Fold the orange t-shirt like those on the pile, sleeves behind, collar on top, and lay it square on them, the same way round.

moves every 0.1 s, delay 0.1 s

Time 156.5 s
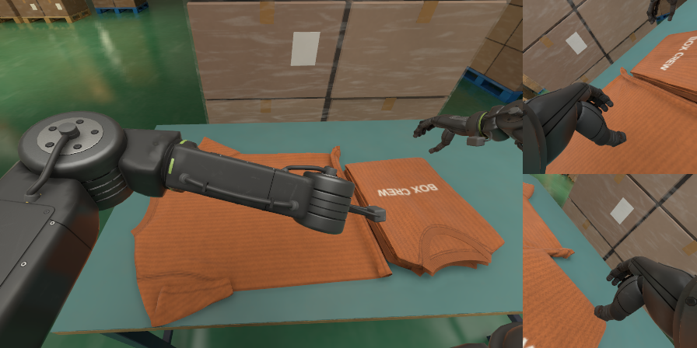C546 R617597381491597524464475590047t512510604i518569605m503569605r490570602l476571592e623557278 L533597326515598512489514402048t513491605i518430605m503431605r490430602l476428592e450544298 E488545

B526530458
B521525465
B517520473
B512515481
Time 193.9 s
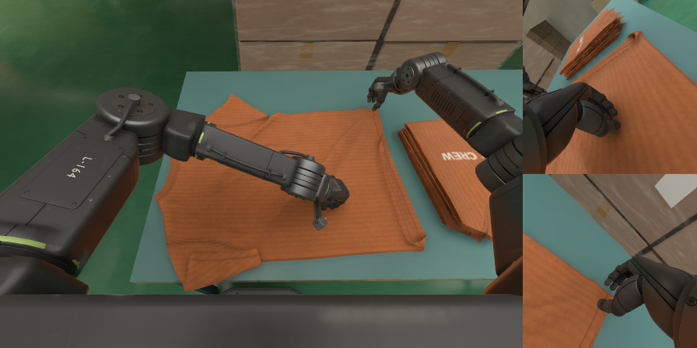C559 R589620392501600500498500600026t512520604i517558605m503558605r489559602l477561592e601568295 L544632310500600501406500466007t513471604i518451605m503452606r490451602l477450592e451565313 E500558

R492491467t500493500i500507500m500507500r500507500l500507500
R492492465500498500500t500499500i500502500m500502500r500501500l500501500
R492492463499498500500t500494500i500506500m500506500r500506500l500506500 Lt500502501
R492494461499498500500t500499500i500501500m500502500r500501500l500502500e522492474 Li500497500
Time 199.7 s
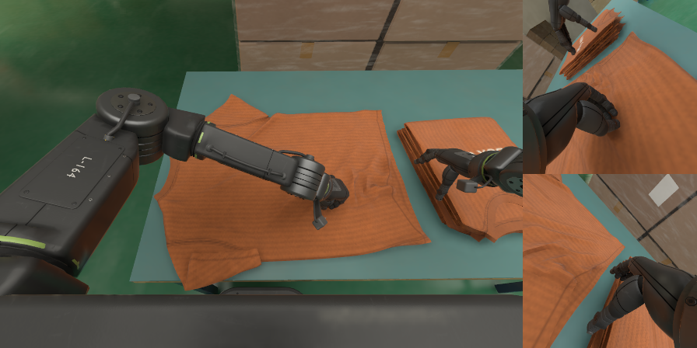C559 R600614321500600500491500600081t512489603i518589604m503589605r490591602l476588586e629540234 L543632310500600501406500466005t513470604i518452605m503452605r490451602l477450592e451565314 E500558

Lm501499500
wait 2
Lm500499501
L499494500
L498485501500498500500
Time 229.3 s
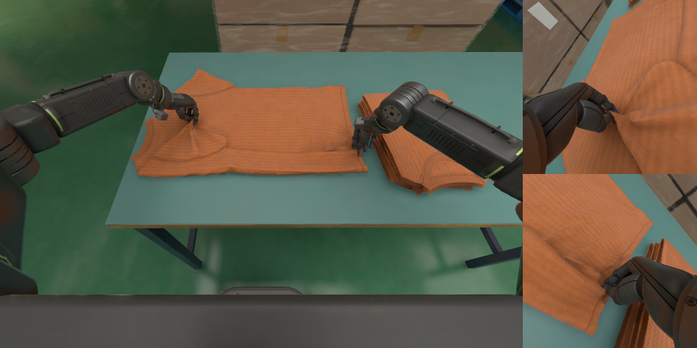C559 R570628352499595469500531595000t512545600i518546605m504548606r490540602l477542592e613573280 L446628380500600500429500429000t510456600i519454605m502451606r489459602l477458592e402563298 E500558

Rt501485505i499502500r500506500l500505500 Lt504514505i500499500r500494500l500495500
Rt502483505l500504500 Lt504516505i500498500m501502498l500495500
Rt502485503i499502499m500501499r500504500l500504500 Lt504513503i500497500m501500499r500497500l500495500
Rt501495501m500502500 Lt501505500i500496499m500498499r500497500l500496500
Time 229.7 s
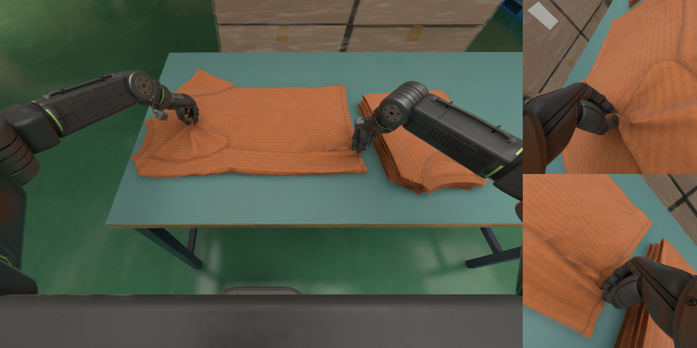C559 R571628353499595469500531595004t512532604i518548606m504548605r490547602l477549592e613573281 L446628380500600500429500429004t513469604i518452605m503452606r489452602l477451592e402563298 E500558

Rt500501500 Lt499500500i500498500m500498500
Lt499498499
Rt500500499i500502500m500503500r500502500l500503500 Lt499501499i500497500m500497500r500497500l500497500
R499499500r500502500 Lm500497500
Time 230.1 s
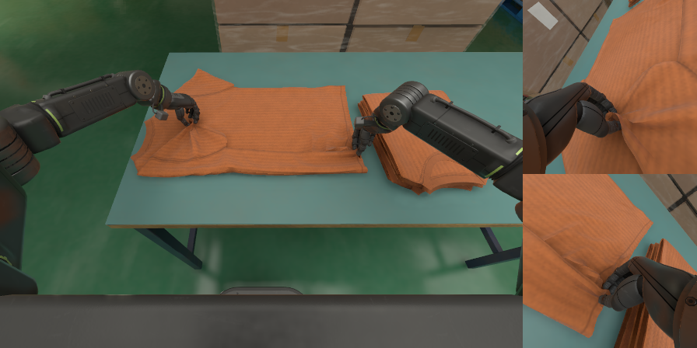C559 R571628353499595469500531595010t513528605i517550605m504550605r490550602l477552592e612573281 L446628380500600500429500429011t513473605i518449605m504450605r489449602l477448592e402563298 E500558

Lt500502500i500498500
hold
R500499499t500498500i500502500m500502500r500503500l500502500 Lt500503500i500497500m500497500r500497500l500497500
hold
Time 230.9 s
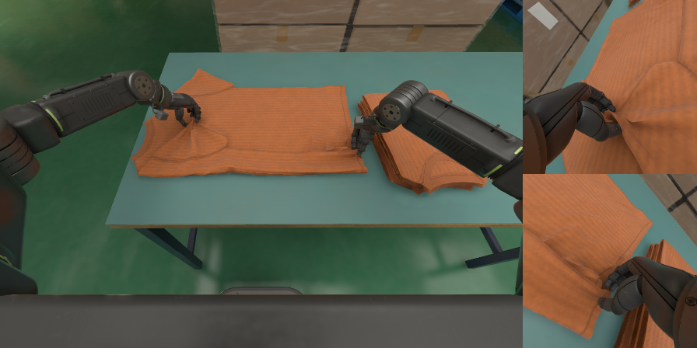C559 R570628353499595469500531595021t513523604i517556605m503556605r489557602l477558592e612573281 L446628380500600500429500429022t513478604i518443605m504443605r489443602l477441592e402563298 E500558

R500498499t500497500i500503500m500502500r500502500l500503500 Lt500503500i500497500m500497500r500497500l500497500
Rm500502500 L500499499t500503500r500497500
R500498500r500502500
hold
hold
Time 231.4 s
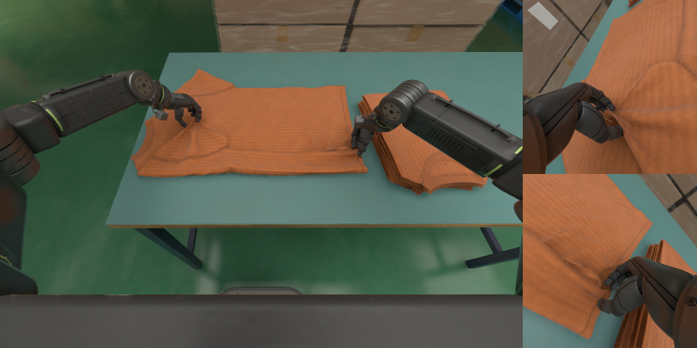C559 R570627353499595469500531595026t513520604i517559605m503558605r489559602l477561592e612573281 L446628380500600500429500429029t512481604i518440605m503440605r489439602l477438592e403563298 E500558

hold
R500494500501500500500e501495502 L500493500t500501500i500499500m500499500r500499500l500499500
R499488501502500500500m500501500r500501500e502492502 L500486501t500502500i500498500m500498500r500498500l500498500
R499479503504500500500e503489502 L500477502
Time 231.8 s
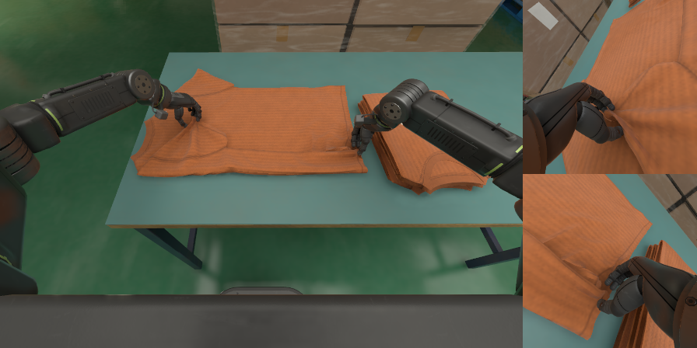C559 R570626354499595469500531595026t513520604i517559605m503558605r489559602l477561592e612572281 L446627380500600500429500429030t512482604i518439605m503439605r489438602l477437592e403563298 E500558

R499475503505499499500i500501500e504487501 L500473501t500501500i500500501m499500500r500500499l501500500
R499476502507497500500i500500501e505488499 L499475499m500501500r500501500
R498480499508495500500t500501500i500499500m500499500r500498500l500499500 L498479496t500498500i500502500m500502500r500502500l500502500
R496484497509493501500t500504500 L496484491t501496500i500502499m500501500r500503500l500503500
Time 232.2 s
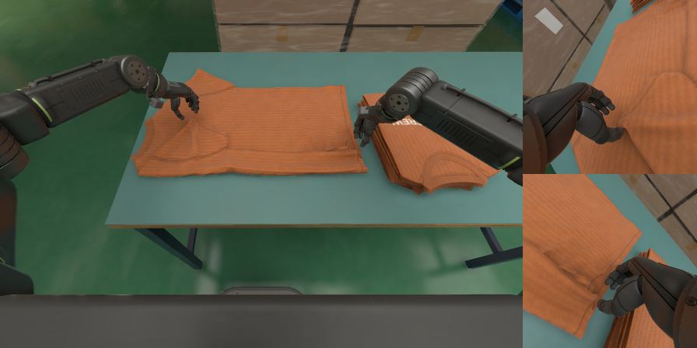C559 R570619355500597475498525597027t513520604i517560605m503559605r489560602l477561592e614568281 L446619381500600500429500429032t512483604i518439606m503439605r489438602l477437592e401559298 E500558

R493486495509491501500t500501500i500498500m500498500r500498500 L494486486t501490499i500505499m500502500r500503500
R490488494510490502500t500503500i500498500m500499500l500499500 L490488479t500500501i499500500m501500500e483491487
R487490492510490502500t501510498i500494499m500497499r500498500l500498500 L487490474t500493498i500505499m500503499r500503500l500503500e479488482
R485492491510490502500t500501500i500499500m500499500 L483491468t500501500i500501500m500502500r500502500l500502500e475490476
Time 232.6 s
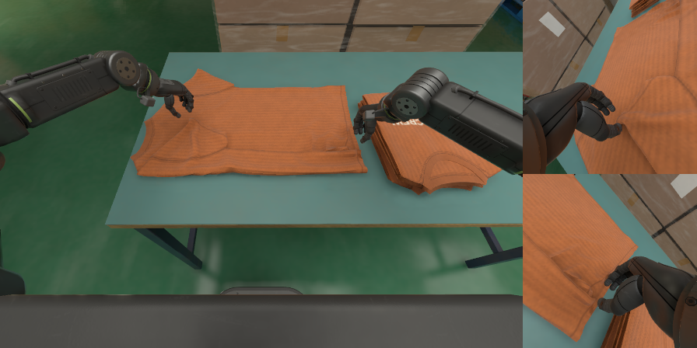C559 R568614354501599487488513598022t513523604i517557605m503558605r489558602l477560592e617566278 L443614376500600500429500429024t513478604i517442605m504440605r489441602l477439592e397556295 E500558

R483494490510490501500t500505499i500497500m500498500l500498500 L482494465t500497499m500501500r500502500l500502500
R485495490508491501500t499496501i500501501 L483496467499500500500t501489497i500504499m500502499
R487497491506493501500t500501500i500499500m500499500 L487498473t500503501i500499500m500501500l500501500
R492499494504496501500t500496501i500501500 L492499482t500494499i500504500m500503500
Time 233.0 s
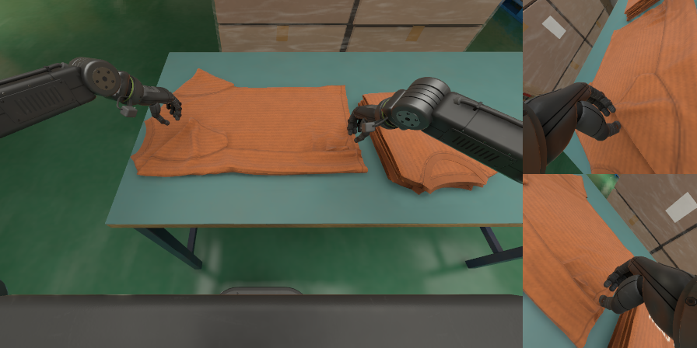C559 R562612352501600498476502597017t513526604i517555605m503555605r489556602l477558592e619566274 L438612365500600501429501429014t513471602i518445604m503443604r489444602l477442592e388553286 E500558

L496499491t499506502i500499501m500500501
Lt500498500
Lt500505501m500501500
Lm500501500
Rt500501500m500501500r500499500 L500499498t500503501m500502500r500501500l500501500
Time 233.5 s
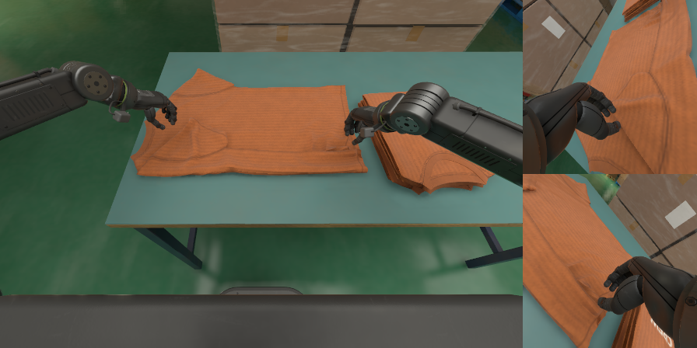C559 R561612351500600501474500597020t513523604i517555605m503555605r489556602l477558592e620566273 L436612362500600500429500429016t513473604i518445605m503443605r489444602l477442592e385552282 E500558

R498499498500497500500m500500501 L500500493
R495500496500494500500t500502500i500498500m500498500r500498500l500498500 L500501486t500499500i500502500m500502500r500502500l500502500
R491502494500490500500t500505499m500499500 L500503477t500495499m500501500
R488505492500486500500t500502500m500498500r500498500l500498500 L500505471t500498500m500502500r500502500l500503500
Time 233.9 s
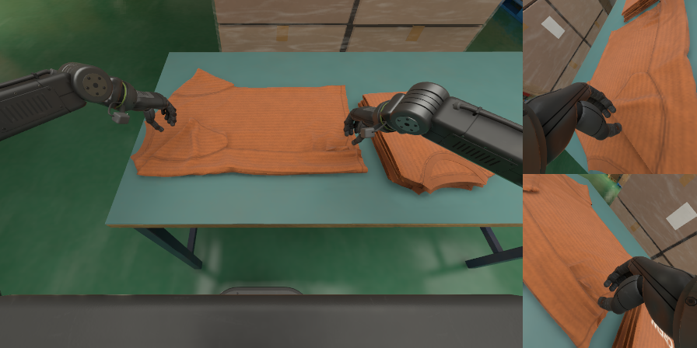C559 R560612350500600500471500596018t513524604i517555605m503555605r489555602l477557592e620566273 L436612360500600500429500429018t513476604i518445605m503445605r489445602l477443592e384552281 E500558

R487508491500484500500t500504499i500498499r500498500l500498500 L500507469t500496500i500501500m500501500r500502500
R487510491500483500500t501511497i500494498m500496499r500497500l500497500 L500510470500500500500t501489497i500506498m500503499r500503500l500503500
R489512492500483501500t499500500i501500500m500499500 L500513474t500499500i500501500m500501500
R490514492500484501500t500506498i500497499m500498499r500497500l500497500 L501514478t500493498i500504499m500503499r500503500l500502500
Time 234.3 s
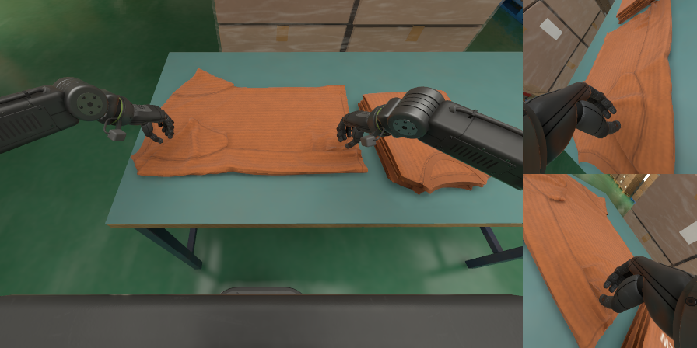C559 R556615348500600500455500589010t513530603i517551604m503553605r489552602l477554592e619567274 L436614351500600500429500429010t513470604i518448605m503447605r489447602l477446592e380553274 E500558

R492515492500485500500t499495502i500502501m500499500 L501516482t499504502i500498501m500501501
R493516493500486500500t500499501 L500517485t500501500i500499500m500500501l500502500
R494519493t501510497i500496499m500497499 L500520488t501492497i500504499m500502499l500501500
R495523494t500500501i500497501m500498501l499499500 L500522490t500501501i500502501m500502500r500501500e501504501
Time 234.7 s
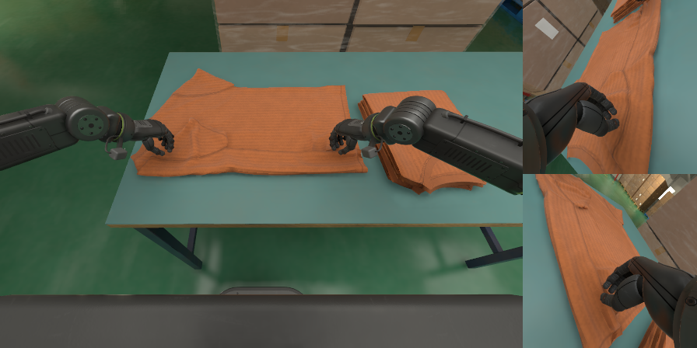C559 R553620346500600500439500579009t513530604i517551605m503551605r489550602l477552592e619568274 L436620344500600500429500429007t513469604i518449605m503449605r489450602l477448592e378554270 E500558

R496522494500499500500t500503499i500499500m500499500 L500521493t500497500i500501500m500502500e502504503
R498518496t499494502i500502501m500500501 L500517496t499506502i500499501e502503504
R499511497t500496501i501500500m500499500 L500511498
Ri500499500
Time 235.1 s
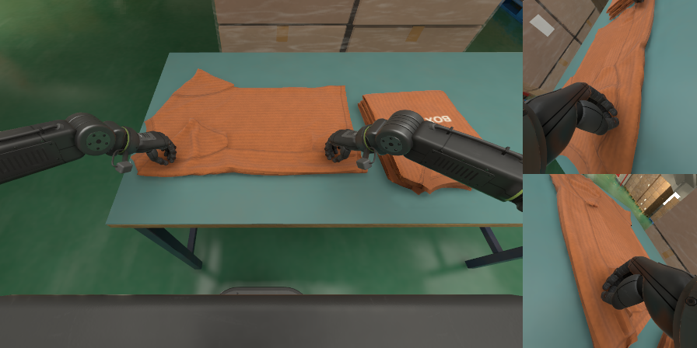C559 R551628344500600500436500577003t513534603i517549605m503549605r490550602l477551592e618571274 L436628342500600500429500429003t513467604i518451605m504451605r489451602l477449592e379556270 E500558

Ri500499500 L500501499i500501500
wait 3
R500500499 L500500499
R500501499 L500501499
R500502499
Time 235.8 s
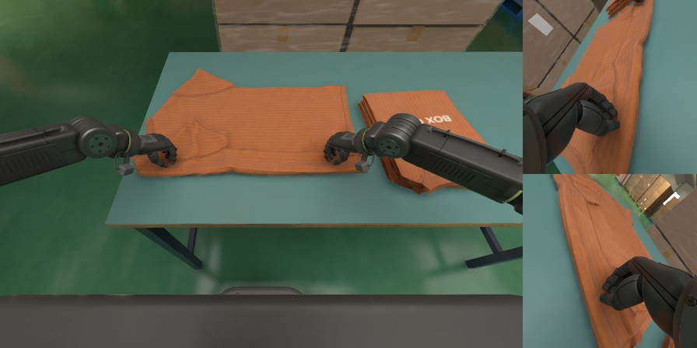C559 R551629344500600500436500577006t513530604i518549605m503548605r490550602l477551592e618572273 L436629342500600500429500429006t512470604i518452605m504451605r489451602l477449592e379556270 E500558

L501502499
R500502499
L500502499
R500502499 L500501499
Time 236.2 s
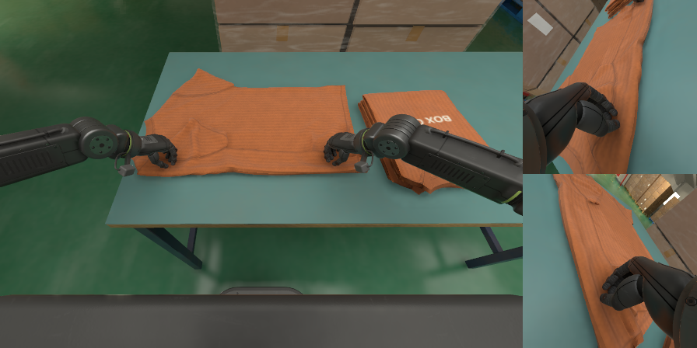C559 R551629344500600500436500577006t513530604i518549605m503548605r489550602l477551592e618572274 L436630342500600500429500429006t512470604i518452605m504451605r489451602l477449592e379556271 E500558

L500502499
R500502499
R500501497 L500501497
R500501492 L500501493
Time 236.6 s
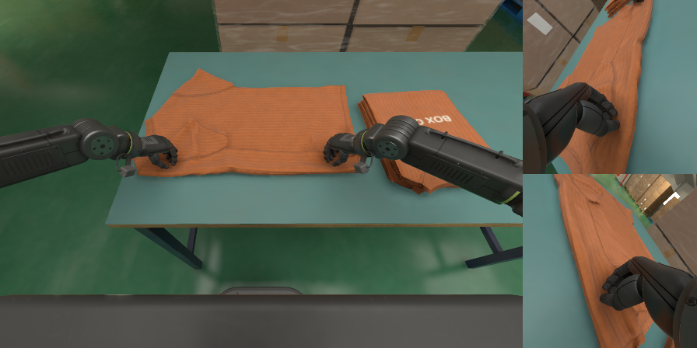C559 R551630344500600500436500577006t513530604i518549605m503548605r490550602l477551592e618572274 L436630342500600500429500429006t512470604i518452605m504451605r489451602l477449592e379556271 E500558

R501501488 L500502489
R501501486 L500502487
R501502486 L501502486
R500502486 L501502486
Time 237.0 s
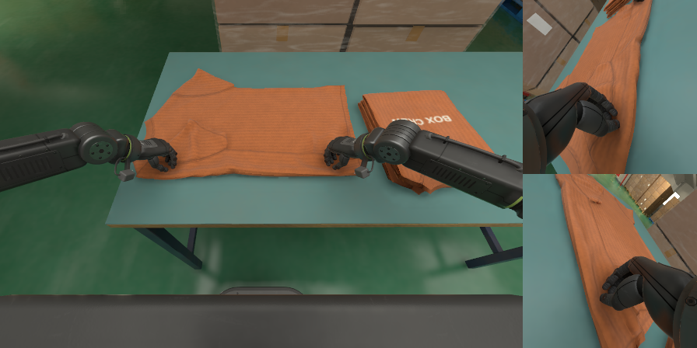C559 R551631341500600500436500577006t513530604i518549605m503548605r489550602l477551592e619572272 L436631339500600500429500429006t512470604i518452605m503451605r489451602l477449592e378556269 E500558

R500501487m500501500 L500502486
R500501487 L500501486
R500501489 L500501488
R500501492t500499501
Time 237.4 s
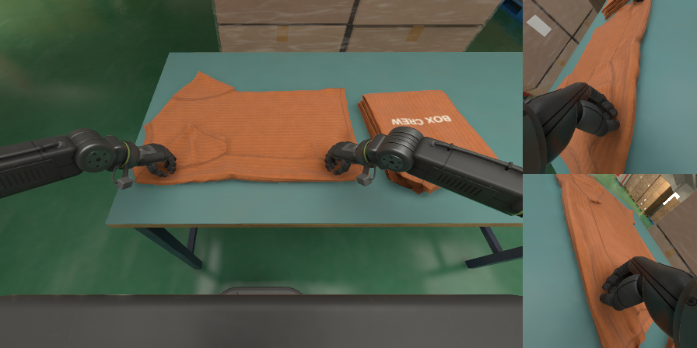C559 R551631337500600500436500577006t513530604i518549605m503549605r489550602l477551592e620571269 L436631335500600500429500429006t512470604i518452605m503451605r489451602l477449592e377556266 E500558

Rm500500501
Lt501500501
hold
Lm500500501
R500501496 L500501496i500499500
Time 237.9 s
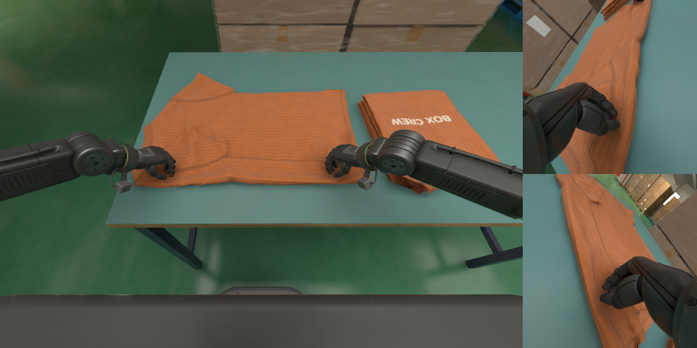C559 R551631335500600500436500577006t513531605i518549605m503549605r490550602l477551592e621571268 L436631333500600500429500429005t512469605i518452605m503451605r489451602l477449592e376556265 E500558

R500501491 L500501491
R500501485 L500501486t501501500
R500501482t500498500 L500501483
R500501481 L501501482t501502500
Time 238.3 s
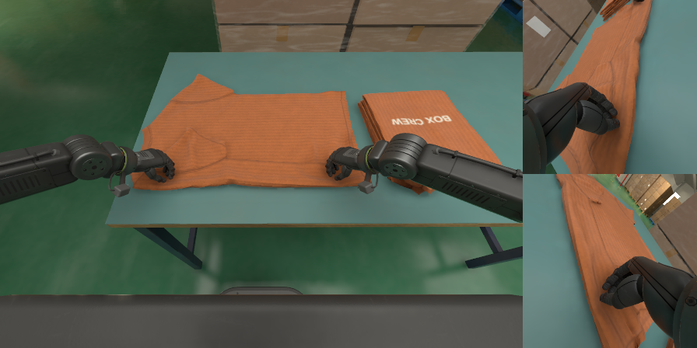C559 R551631332500600500436500577006t513531605i518549605m503549605r490550602l477551592e621571267 L436631330500600500429500429005t513469605i518451605m503451606r489451602l477449592e376556263 E500558

R500501482i500500501 L500501482
R500501482 L500501482m499500500
R500501482 L500501482i500501500
R501501481m499501500 L500501483
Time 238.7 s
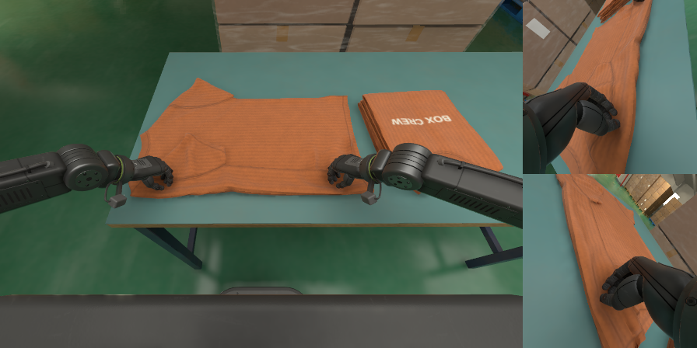C559 R551631326500600500436500577006t513530605i518549606m503549606r489550602l477551592e623569264 L436631324500600500430500429006t513470605i518451605m503452606r489451602l477449592e374555259 E500558

R501501482 L501501483t500501500m500500499
R501501482i500500499 L500501483
R500501482 L501501482m501499500
R500501481t500499500 L500501482
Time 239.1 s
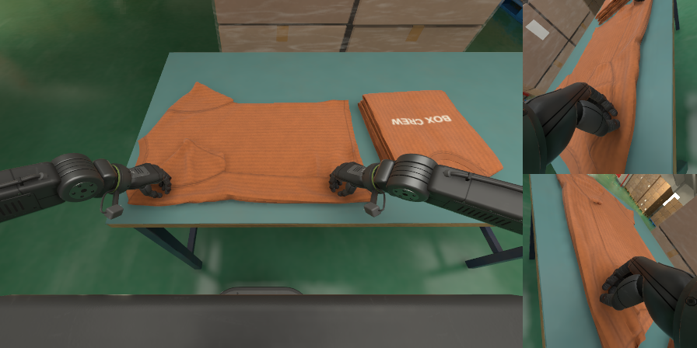C559 R551631320500600500436500577006t512530605i518548606m503549605r489550602l477551592e625568260 L436631319500600500429500429005t513470604i518452605m503452605r489451602l477449592e373555255 E500558

R500501481m501500500 L500501482
R500501485 L500501485
R500500491
Li500499500
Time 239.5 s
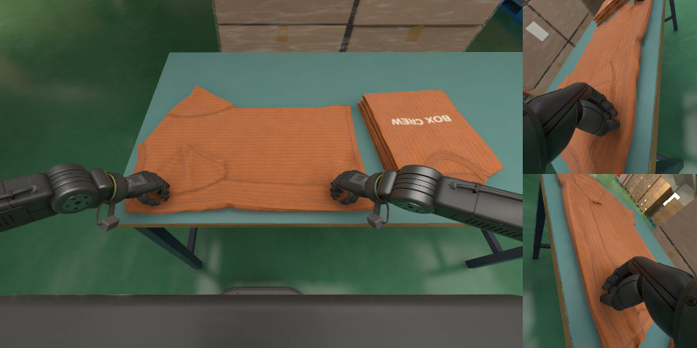C559 R551631315500600500436500577006t512530604i518548605m503549605r489550602l477551592e626566257 L436631314500600500429500429006t513470604i518452605m504451605r489451602l477449592e373554251 E500558

hold
R500501499 Li500499501
hold
R500496499i500501500m500501500 L500496499t500502501r500499500
R500487500t500498500 L500487499
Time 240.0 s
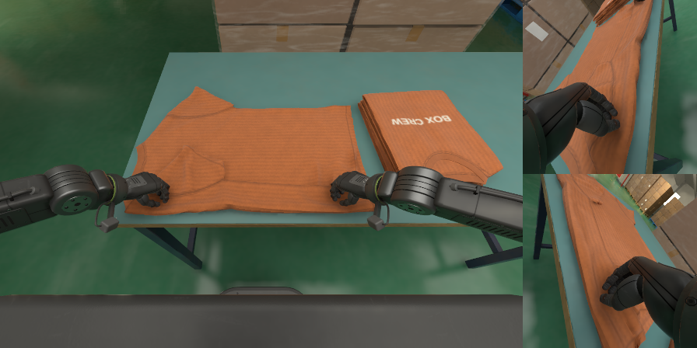C559 R551631314500600500436500577006t512530604i518548605m504549605r489550602l477551592e626566257 L436631313500600500429500429006t513470604i518452606m504451605r489451602l477449592e372554250 E500558

R501477502500501500500t500497500i500502500m500502500r500501500l500502500 L500477501500499501500t500504500i500497500m500498501r500498500l500498500
R501469505500503500500t500499500 L500468504500497500500t500501499m500498500
R502467510500505500500t500499500i500502500m500502500r500502500l500503500 L501467511500494500500t500502499i500497499m500497500r500497500l500497500
R505470517500509500500r500502500 L501470522500491500500t500501500
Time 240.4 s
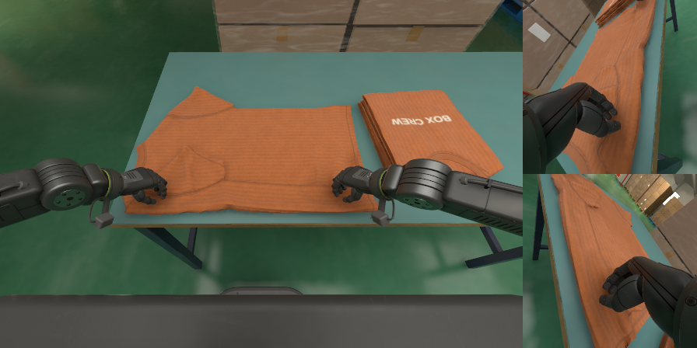C559 R551624315500600500437500578010t512528604i518550605m504550605r489550602l477552592e627563256 L436625314500600500430500428011t513473605i518449606m504450606r489449602l477448592e372552248 E500558

R509475524500511500500t500498500i500502500m500502500r500503500l500502500 L502474534500488500500t500503500i500497500m500497500r500496500l500497500
R512478531500513500500 L502478544500487500500
R515481536500513500500t500497500i500503500m500503500r500503500l500502500 L502480551501487500500t500504500i500496500m500496500r500496500l500496500
R516484538500513500500m500502500 L503483556501487500500
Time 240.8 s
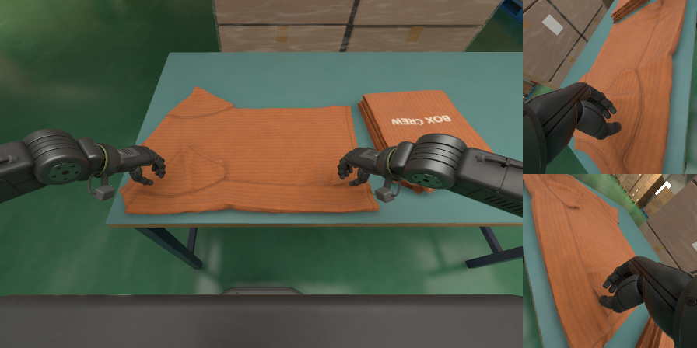C559 R554615322500600500447500584014t512526604i518552605m504552605r489553602l477555592e627562259 L436615324500600499440499420016t513475604i518446605m504447605r489445602l477444592e373552253 E500558

R516487538500513500500t500497500i500503500m500503500r500502500l500503500 L502487558501487500500t500504500i500496500m500496500r500497500l500496500e514501544
R516491537500513500500 L502491557501487500500e517499545
R515494536501513500500t500498500i500502500m500502500r500502500l500503500 L501495554501487501500t500503500i500497500m500497500r500497500l500497500
R513497534501513499500 L501497551501488501500r500498500
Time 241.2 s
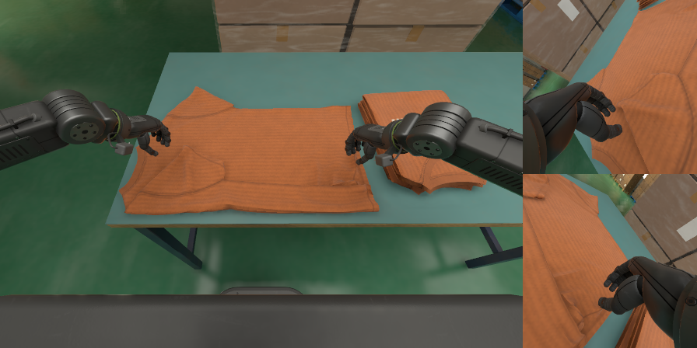C559 R559611336500600499460501592020t512523604i518555605m503556605r489555602l477557592e625564264 L437611343500600499453499412024t512479604i518442605m504442605r489442602l477440592e377553268 E500558

R512499532501513499500t501498500i500502500m500502500r500502500l500502500 L501499549501490501500t500502500i500498500m500498500r500498500l500498500
R511500532501513499500r500502500 L501500549501490500500t500502500
R511501532501513500500t500497500i500502500m500502500r500502500l500502500e489505519 L500501549501491500500t500503500i500498500m500498500r500498500l500498500
R511502532501513500500t500498500 L500502549501490500500t500502500
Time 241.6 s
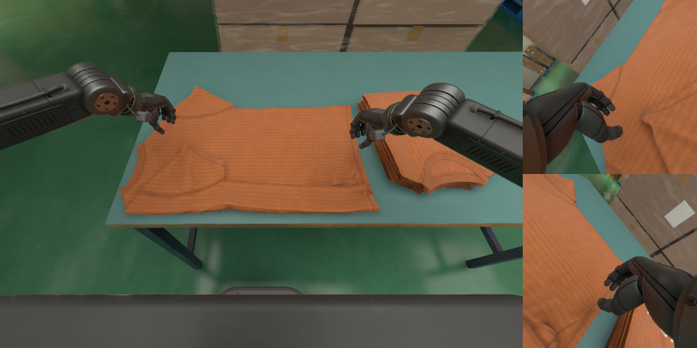C559 R564610348500600499475501597023t513521604i518557605m503558605r489558602l477560592e621566270 L437610361500600499465499406029t512481604i518440605m504440605r489440602l476438592e384553281 E500558

R511503531500512500500t500498500i500502500m500502500r500502500l500502500 L500503549502490501500t500502500i500497500m500497500r500497500l500497500
R510504531500512499500 L499505549502490501500i500498500m500498500r500498500
R509505528501511499500t500498500i500502500m500502500r500502500 L499505545501492501500t500502500m500498500r500498500
R507505523501510499500l500501500 L499505537501493501500i500499500
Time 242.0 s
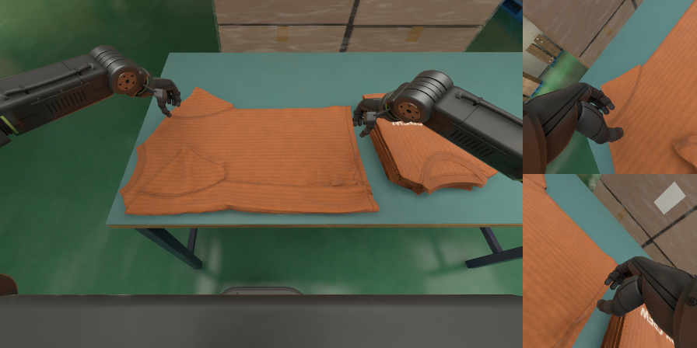C559 R567611359500600499490501599028t513519604i518559605m503560605r489560602l477562592e617569276 L438611378500600499476499403034t512483604i518437605m504437605r489437602l476435592e394555292 E500558

R505503515501507499500 L499503525501495501500
R502501507 L499502512
hold
hold
